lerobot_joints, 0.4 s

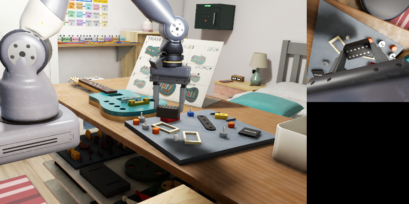R joints 27 31 103 -1 46 118, 399 -187 113, 0 -1 -100, -58 81 0, 63. Torso joints 526. Base. Camera -177 -809 354, 62 74 -26, 78 -63 4
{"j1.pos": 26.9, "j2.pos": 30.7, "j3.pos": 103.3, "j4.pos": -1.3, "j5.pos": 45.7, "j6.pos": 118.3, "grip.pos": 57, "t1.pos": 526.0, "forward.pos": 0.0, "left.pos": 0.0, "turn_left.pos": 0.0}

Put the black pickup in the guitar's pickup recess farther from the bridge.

{"j1.pos": 12.3, "j2.pos": 29.6, "j3.pos": 105.3, "j4.pos": -0.7, "j5.pos": 45.0, "j6.pos": 121.0, "grip.pos": 50, "t1.pos": 526.0, "forward.pos": 0.0, "left.pos": 0.1, "turn_left.pos": 0.0}
